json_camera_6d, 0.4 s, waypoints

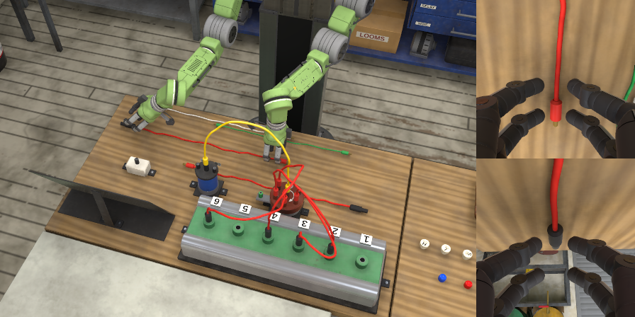R -360 -136 1861, -66 28 70, -29 76 -58, 25, tips 19 -21 147, 18 20 147, -18 20 147, -18 -20 147. L 121 -15 1769, 3 61 79, 30 -76 58, 22, tips 19 19 147, 18 -19 147, -18 -19 147, -18 19 147. Base. Camera 2252, -2 -61 -79
{"right": {"position": [-0.360, -0.136, 1.861], "rotation": [0.691, 0.587, 0.422, -0.293, 0.761, -0.578], "gripper": 0.025, "thumb": [0.019, -0.021, 0.147], "index": [0.018, 0.020, 0.147], "middle": [-0.018, 0.020, 0.147], "ring": [-0.018, -0.020, 0.147]}, "left": {"position": [0.121, -0.015, 1.769], "rotation": [-0.954, -0.220, 0.202, 0.297, -0.762, 0.575], "gripper": 0.022, "thumb": [0.019, 0.019, 0.147], "index": [0.018, -0.019, 0.147], "middle": [-0.018, -0.019, 0.147], "ring": [-0.018, 0.019, 0.147]}, "base": [0.000, 0.000, 0.000]}

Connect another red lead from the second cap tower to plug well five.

{"right": {"position": [-0.377, -0.123, 1.886], "rotation": [0.691, 0.590, 0.419, -0.300, 0.760, -0.576], "gripper": 0.025, "thumb": [0.019, -0.021, 0.147], "index": [0.018, 0.021, 0.147], "middle": [-0.018, 0.020, 0.147], "ring": [-0.018, -0.020, 0.147]}, "left": {"position": [0.122, -0.001, 1.789], "rotation": [-0.957, -0.213, 0.198, 0.289, -0.764, 0.576], "gripper": 0.022, "thumb": [0.019, 0.019, 0.147], "index": [0.018, -0.020, 0.147], "middle": [-0.018, -0.019, 0.147], "ring": [-0.018, 0.020, 0.147]}, "base": [0.000, 0.000, 0.000]}
